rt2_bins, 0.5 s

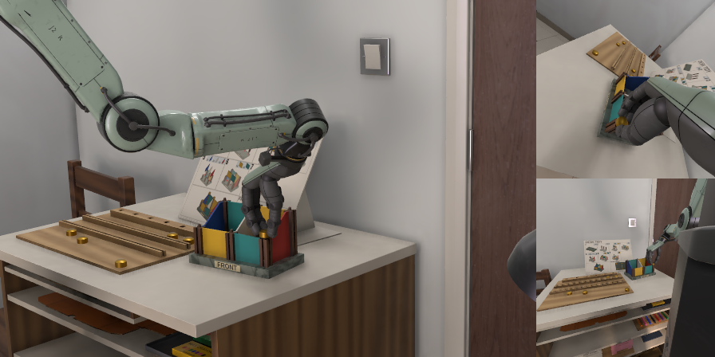R 539 240 103, 2 1 -100, -57 82 0, 16, tips 19 36 149, 30 72 149, 8 71 150, -13 51 67. Base. Camera 451 -1491 581, 6 98 -21, 100 -6 -4

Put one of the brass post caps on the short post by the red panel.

0 128 128 126 128 128 128 249 128 115 132 129 134 130 129 135 131 128 128 128 128 128 128
